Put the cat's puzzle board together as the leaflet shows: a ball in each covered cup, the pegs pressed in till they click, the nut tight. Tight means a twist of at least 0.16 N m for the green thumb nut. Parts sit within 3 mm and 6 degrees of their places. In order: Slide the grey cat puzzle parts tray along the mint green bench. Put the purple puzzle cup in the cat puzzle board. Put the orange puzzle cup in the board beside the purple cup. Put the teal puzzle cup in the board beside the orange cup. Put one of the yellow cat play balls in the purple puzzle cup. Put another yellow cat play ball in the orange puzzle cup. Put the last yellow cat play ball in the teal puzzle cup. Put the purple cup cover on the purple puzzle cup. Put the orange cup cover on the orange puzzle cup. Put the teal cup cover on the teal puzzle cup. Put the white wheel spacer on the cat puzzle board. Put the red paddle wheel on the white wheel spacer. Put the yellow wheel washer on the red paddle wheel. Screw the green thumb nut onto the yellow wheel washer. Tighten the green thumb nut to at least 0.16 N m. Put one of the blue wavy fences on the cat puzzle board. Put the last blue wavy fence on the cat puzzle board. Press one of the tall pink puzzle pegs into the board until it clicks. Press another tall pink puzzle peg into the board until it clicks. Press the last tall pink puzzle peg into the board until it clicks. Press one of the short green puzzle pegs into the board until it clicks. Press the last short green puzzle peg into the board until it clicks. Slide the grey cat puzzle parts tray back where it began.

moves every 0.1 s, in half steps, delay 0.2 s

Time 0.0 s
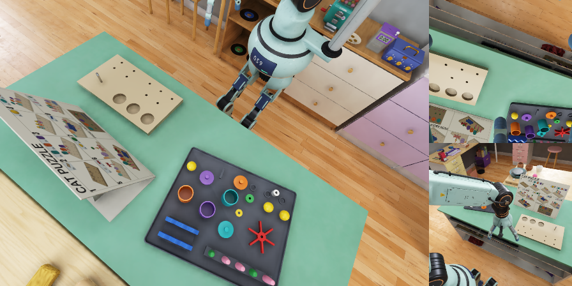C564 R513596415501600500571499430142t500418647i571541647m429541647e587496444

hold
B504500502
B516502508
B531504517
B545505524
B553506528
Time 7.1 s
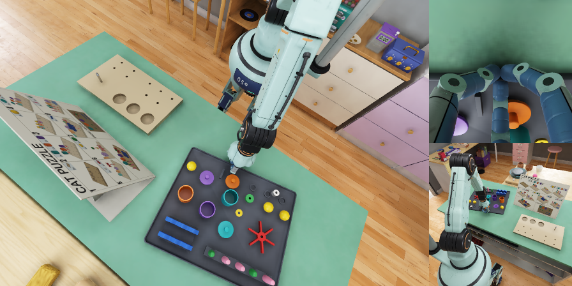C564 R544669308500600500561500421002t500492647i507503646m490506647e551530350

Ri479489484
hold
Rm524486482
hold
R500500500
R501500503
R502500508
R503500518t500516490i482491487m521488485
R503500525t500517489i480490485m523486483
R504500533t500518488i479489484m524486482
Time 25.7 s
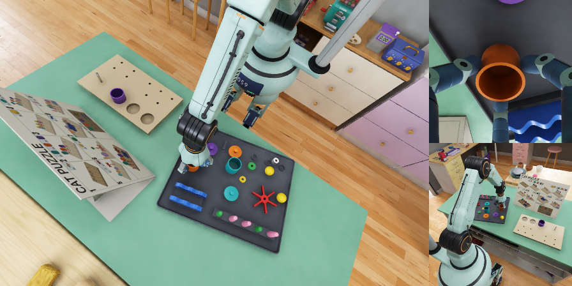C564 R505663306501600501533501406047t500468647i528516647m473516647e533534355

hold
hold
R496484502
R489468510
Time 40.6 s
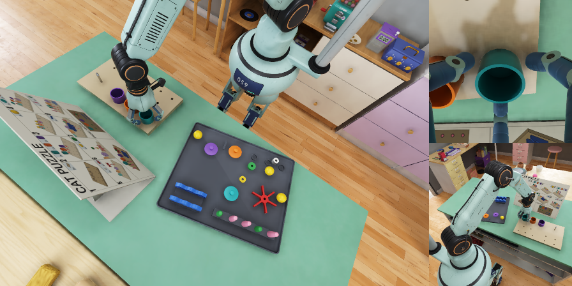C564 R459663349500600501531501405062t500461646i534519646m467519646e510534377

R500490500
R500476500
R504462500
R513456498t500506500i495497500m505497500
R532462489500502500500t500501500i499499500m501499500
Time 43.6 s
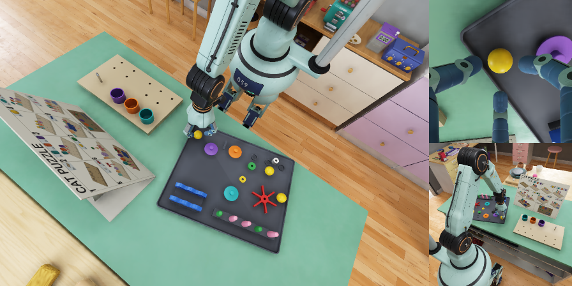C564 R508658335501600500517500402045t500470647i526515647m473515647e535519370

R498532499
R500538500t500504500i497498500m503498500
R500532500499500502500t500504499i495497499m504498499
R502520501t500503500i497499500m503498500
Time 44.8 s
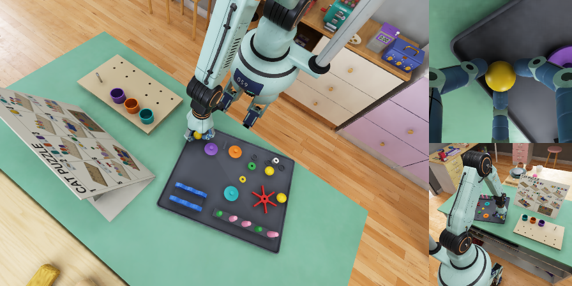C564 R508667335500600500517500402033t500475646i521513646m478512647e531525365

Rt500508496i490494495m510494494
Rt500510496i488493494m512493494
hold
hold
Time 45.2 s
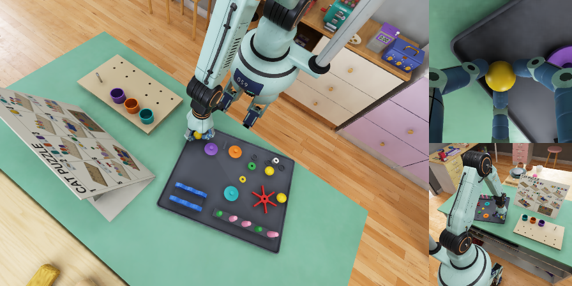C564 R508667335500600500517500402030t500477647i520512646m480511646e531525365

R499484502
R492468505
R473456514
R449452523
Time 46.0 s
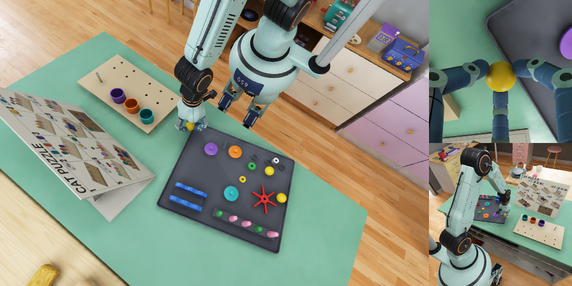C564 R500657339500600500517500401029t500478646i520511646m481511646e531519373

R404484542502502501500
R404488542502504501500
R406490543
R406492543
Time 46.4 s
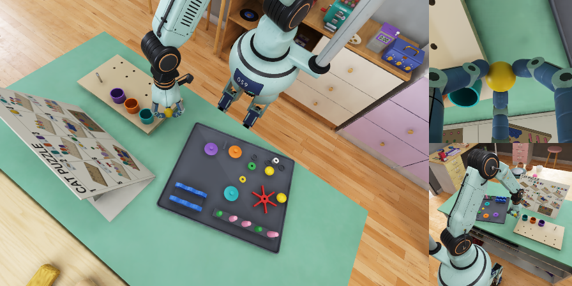C564 R478651349501600500516500401029t500478646i520511646m481511646e523520380

R406496543502502501500
R404496542502504501500
R404498542
R407502542499502502500
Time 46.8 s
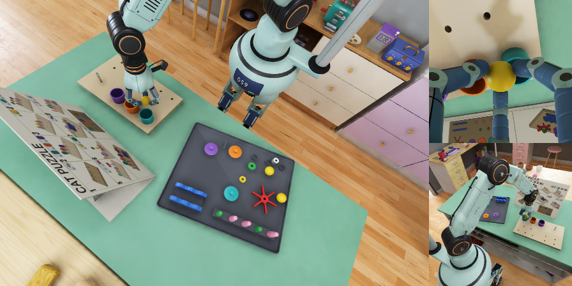C564 R459649357501600500514500401029t500478646i520511646m481511646e513526384

R415504540
R429506532
R454512521
R477516512
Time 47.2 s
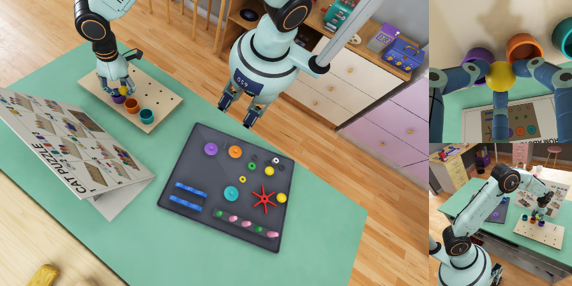C564 R437650367501600500512500401029t500478646i520511646m481511646e503535389

R491510504
R497504501501502503500
hold
hold
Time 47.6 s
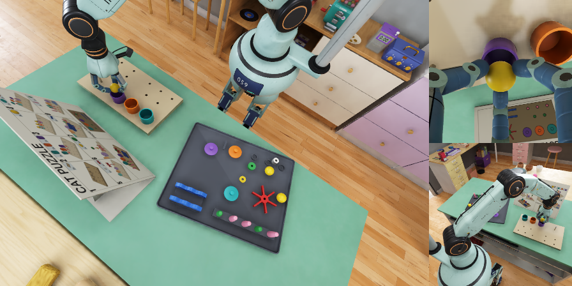C564 R430652370501600500512500401029t500478646i520511646m481511646e499540390

R500510500
R500520500
R500522500
R500518500t500507497i491495496m508495497
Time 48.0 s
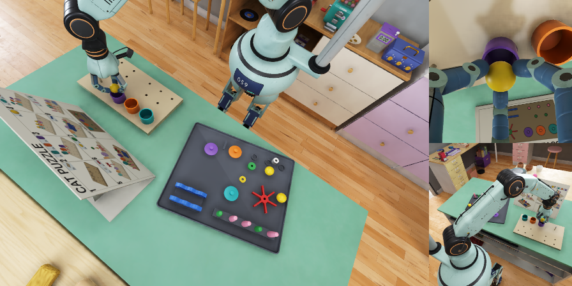C564 R430653370500600500511500401029t500478646i520511646m481511646e499540390

R500512500t500502499i497498499m503498499
Rt500499500i501501500m499501500
Rt500497500i503502500m497502500
Rt500497500
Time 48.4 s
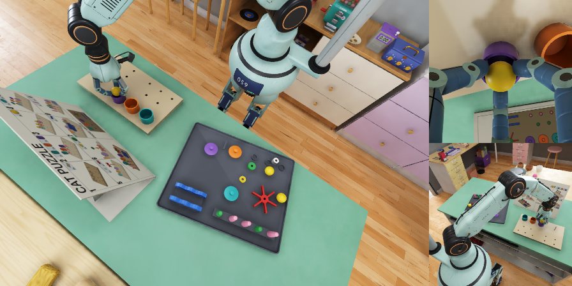C564 R430657370500600500511500401030t500477646i520512646m480511646e497542390

Ri502501500
Rt500498500
Rm499501500
Rt500499500i501500500
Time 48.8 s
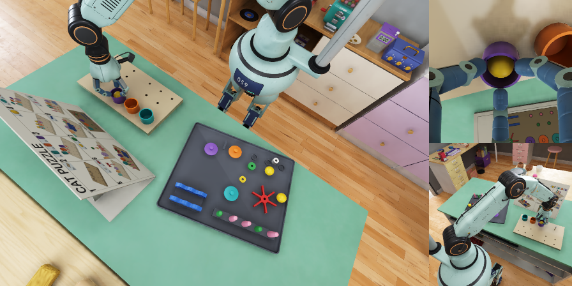C564 R430657370500600500511500401036t500474646i522513646m478513646e497542390

Rt500499500m499501500
hold
hold
R510492495
R525484490501498498500t500497500i503502500m497501500
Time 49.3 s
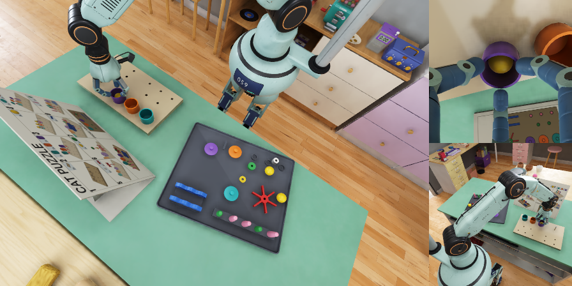C564 R430657370500600500511500401039t500472646i523513646m476514646e497542390

R549482478
R570486465500498500500
R586490459500498500500
R594492454498496499500
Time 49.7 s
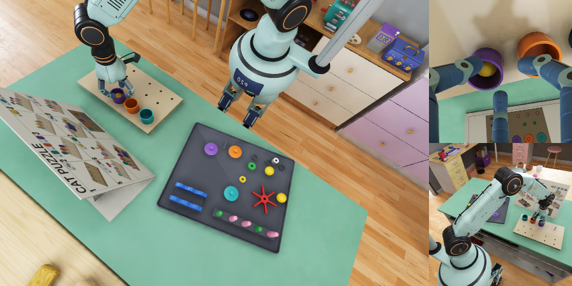C564 R437654366500600501512501401044t500470646i526515646m474515646e501538388

R595494455
R595494455501496498500
R595496455501496498500
R596498453499496497500
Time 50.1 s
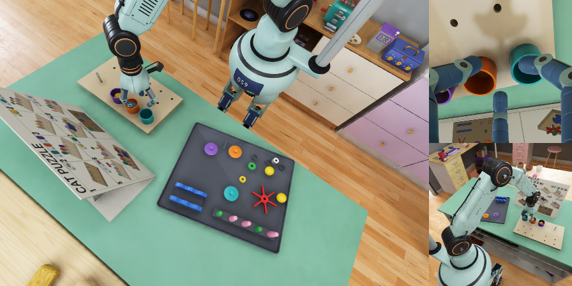C564 R458652357500600500514500401045t500469646i526515646m473515646e512528384

R595498455499494497500
R593498456
R595498455498496499500
R595498455498494499500
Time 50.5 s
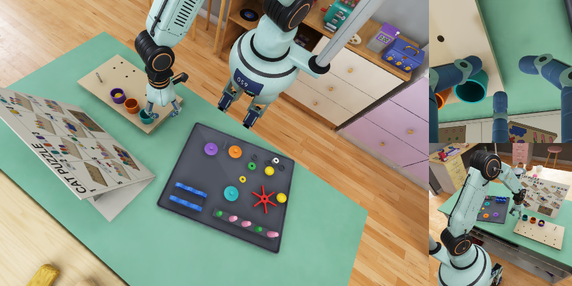C564 R479652347500600501518501402045t500469646i526515646m473515646e522521379

R596500453501494498500
R595500455501494498500
R595500455498494499500
R595502455
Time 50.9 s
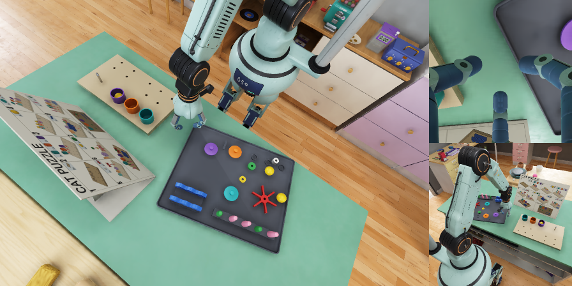C564 R500651338500600501522501402045t500469646i526515646m473515646e533517375

R594502454499496497500
R595500455499494497500
R595502455499494497500
R595502455499494497500
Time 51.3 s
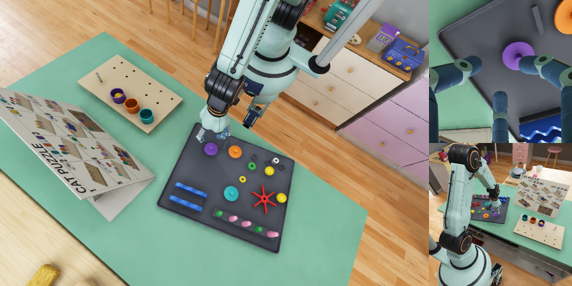C564 R521652328500600501526501403045t500469646i526515646m473515646e542515370

R595504455
R594504454498496499500
R594504454498496499500
R595506455499496497500
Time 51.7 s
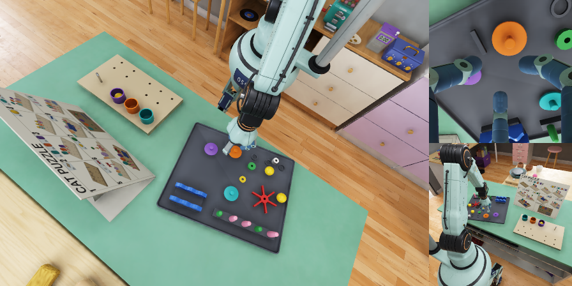C564 R542652318500600501529501404045t500469646i526515646m473515646e551516365

R595508455499496497500
R594510454498496499500
R586512459
R575514466499498497500
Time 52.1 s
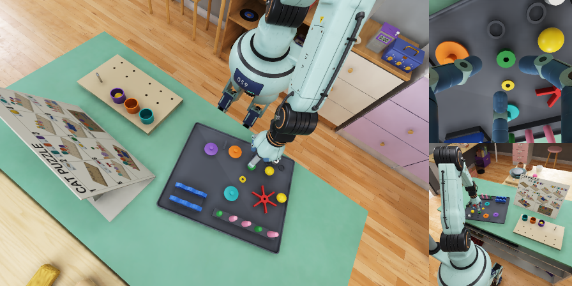C564 R563654309500600500532500405045t500469646i526515646m473515646e561518359

R549518478
R526520488
hold
R501504498
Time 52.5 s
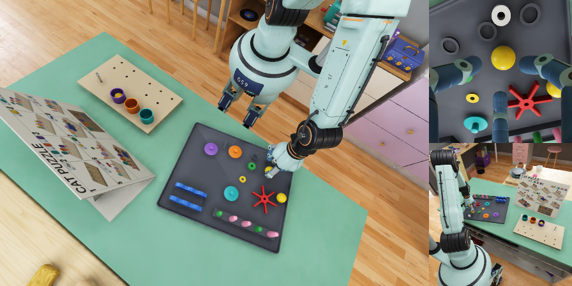C564 R577657303501600500533500406045t500469646i526515646m473515646e569523354

hold
hold
R500508500
R499520502502500501500
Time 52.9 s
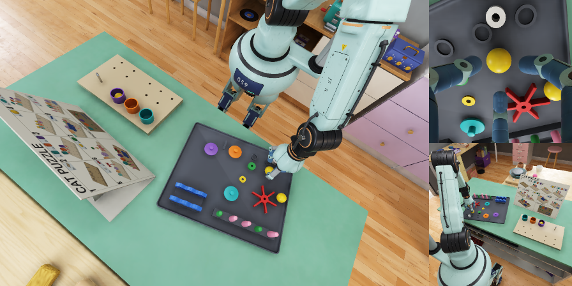C564 R577658302501600500533500406045t500469646i526515646m473515646e569524352

R499532502
R500538500t500504500i497498500m503498500
R500530500499498502500t500503499i497498499m504498499
R500520500t500503500i497498500m503499500
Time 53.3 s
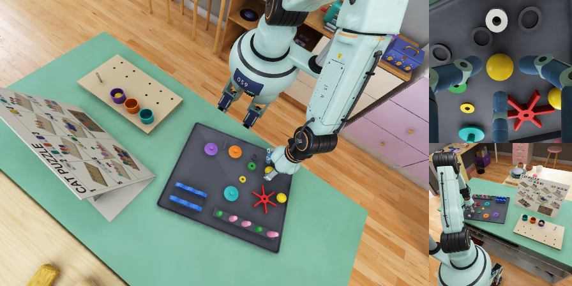C564 R577662303501600501533501406045t500469646i526515646m473515646e569526350

R500510500500500500500t500502499i497498499m503498499
Rt500501501i499500501m500500501
Rt500502499i497499499m504498499
Rt500503501i498499501m502499501
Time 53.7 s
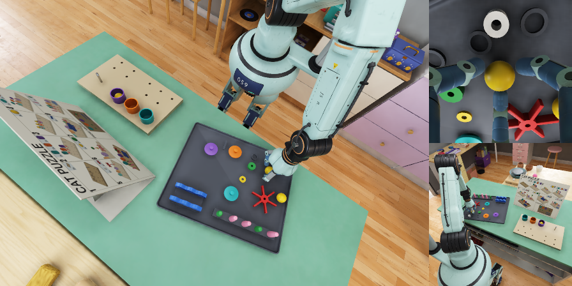C564 R577667302500600501534501406037t500473646i523513645m477513646e570530347

Rt500504501i497498501m503498501
Rt500503501m503498501
Ri496498500m504498500
Rt500503499i497498499m503498499
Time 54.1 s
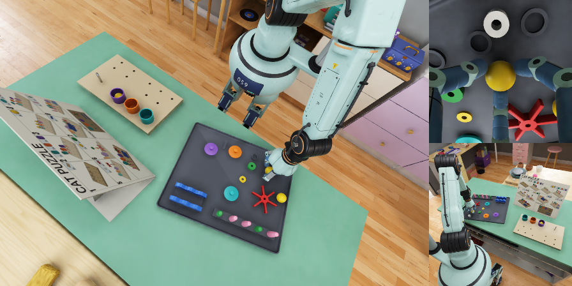C564 R577667302500600501534501406032t500476647i521512647m479512647e569530347

Rt500507497i493496496m507496496
Rt500510496i488493494m512493494
Rt500511496i488493494m513493494
Rt500510496m512493494
hold
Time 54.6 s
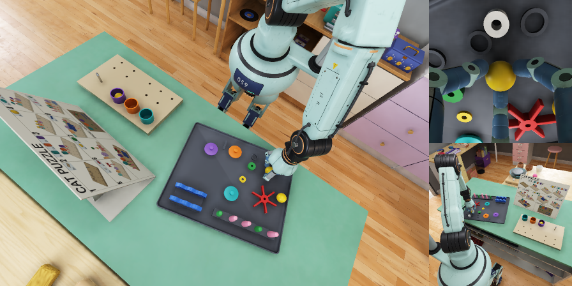C564 R577667302500600501534501406029t500477647i520511646m480511646e569530347

hold
R496486502
R490470505
R467460515
R445460525
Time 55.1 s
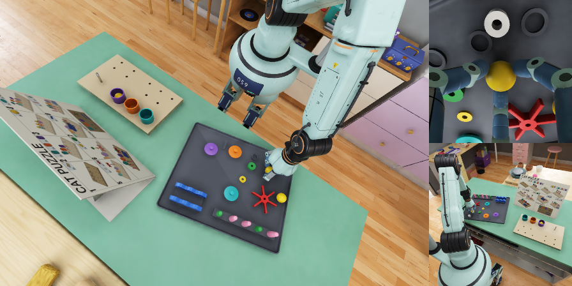C564 R577667303500600501534501406029t500478646i520512646m481511646e569529348

R425464534
R413472539
R407478542
R404480542
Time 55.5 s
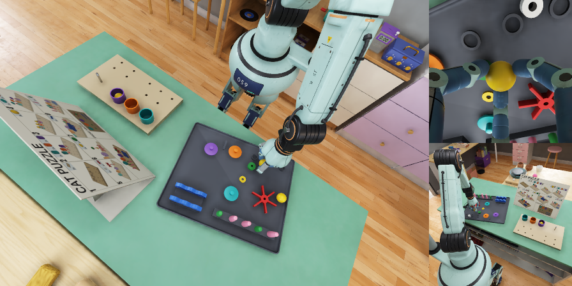C564 R568658306501600501534500406029t500478646i520512646m481511646e563522355

R407484542
R406488543
R404488542501500503500
R404490542
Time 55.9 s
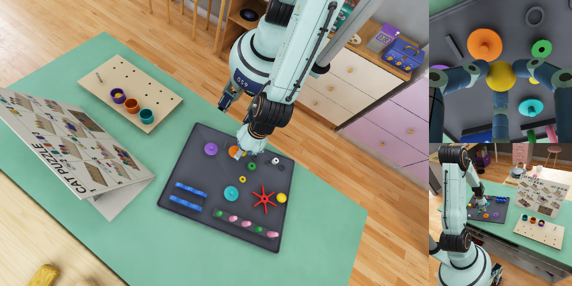C564 R545653316501600500534500406029t500478646i520512646m481511646e554517363

R404492542
R405492541
R405494541502502501500
R404494542
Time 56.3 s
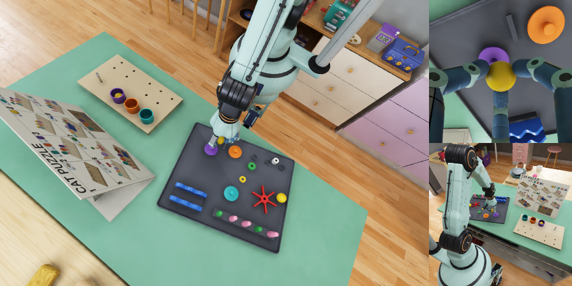C564 R524651325501600500534500406029t500478646i520512646m481511646e545515369

R406494543
R406496543501500503500
R404498542
R404498542
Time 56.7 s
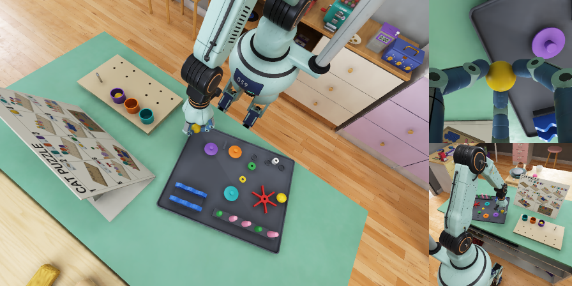C564 R503650334501600500533500406029t500478646i520512646m481511646e536516374

R407498542
R407500542
R404500542
R403500544
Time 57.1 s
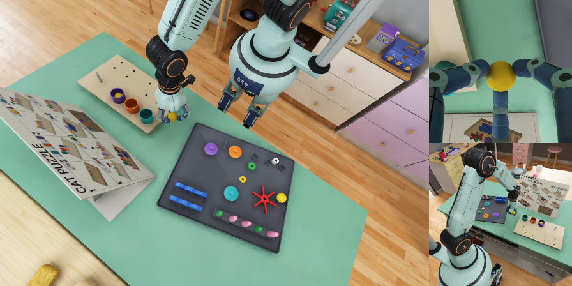C564 R482649343501600500533500406029t500478646i520512646m481511646e526519378

R404500542
R407502542
R416506538
R429508532
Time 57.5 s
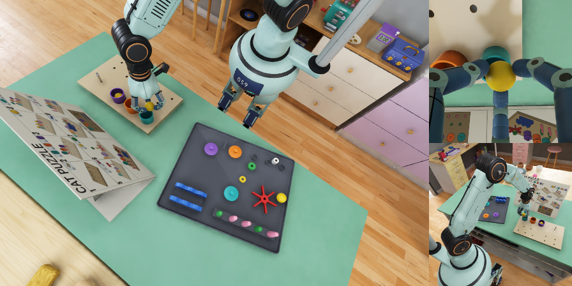C564 R461649352501600500533500406029t500478646i520512646m481511646e516525382

R453510520
R475514510
R491510504
hold
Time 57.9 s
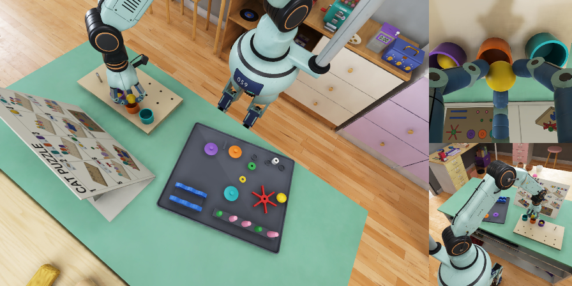C564 R446651359501600500533500406029t500478646i520512646m481511646e507532385

hold
R500500500502500501500
Rm511492495
hold
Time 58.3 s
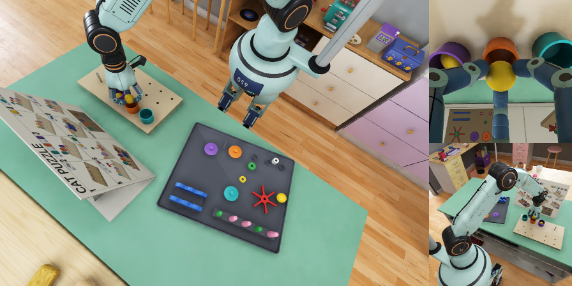C564 R444652359500600500533500406029t500478646i520512646m481511646e506533385

hold
R500510500
R500518500
R500522500
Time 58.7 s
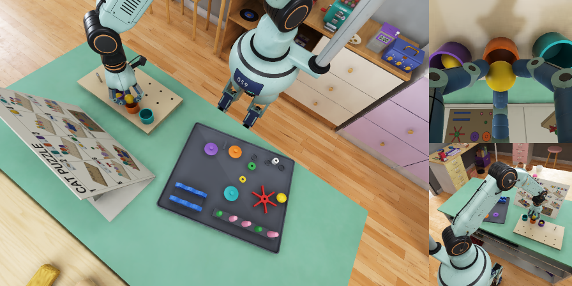C564 R444652359500600501533501406029t500478646i519512646m481511646e506533385

R500518500t500507497i491494496m509494496
R500512500t500502499i497498499m503498499
Rt500499500i501501500m499501500
Rt500497500i503502500m497502500
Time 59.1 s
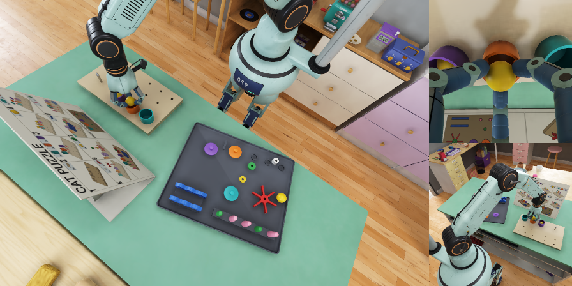C564 R444656359500600501533501406029t500478646i519512646m481511646e505535384

Rt500496500i503502500m497502500
hold
Rm498501500
Ri501500500
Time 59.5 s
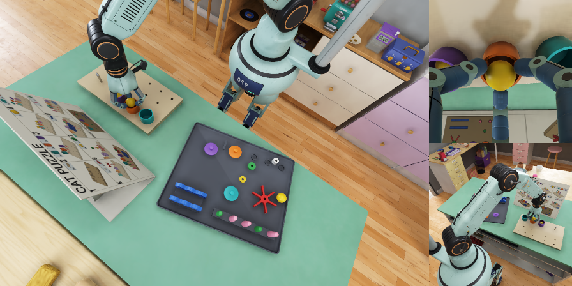C564 R444657359500600501533501406034t500475647i521513646m479512647e505536384

Ri501500500
hold
hold
R510492495500502500500
R525484485500504500500
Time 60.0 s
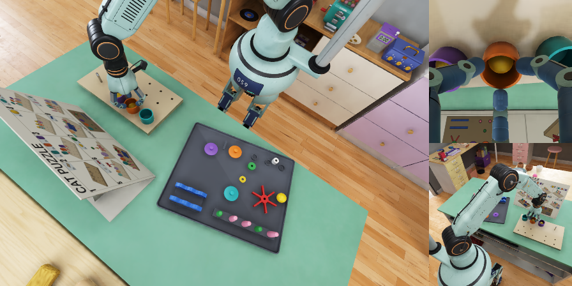C564 R444657359500600501533501406039t500473647i524514646m476514647e505536384

R548482471500506500500
R567486459500510500500
R581490451498512499500
R588492448498514499500
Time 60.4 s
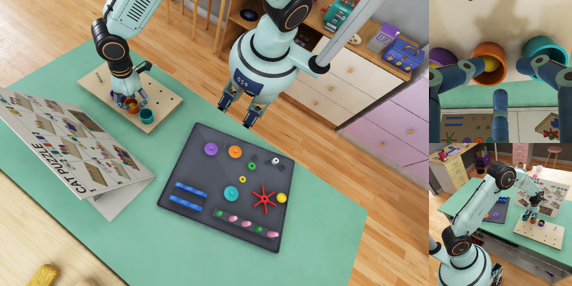C564 R450654356500600501530501405039t500473647i524514646m476514647e509532382

R591494447500516500500
R592496446501518498500
R590496445499520497500
R592498446498520499500
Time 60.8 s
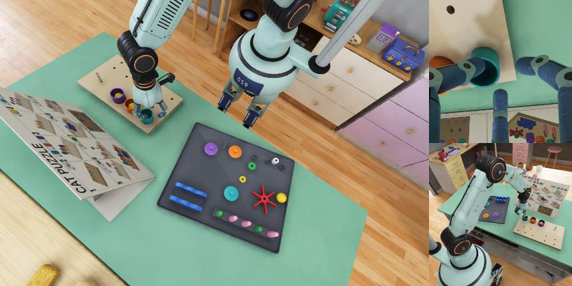C564 R469652345499600501520501402039t500473647i524514646m476514647e519525378

R592498446498520499500
R592498446499522497500
R589498446499522497500
R589498446498522499500
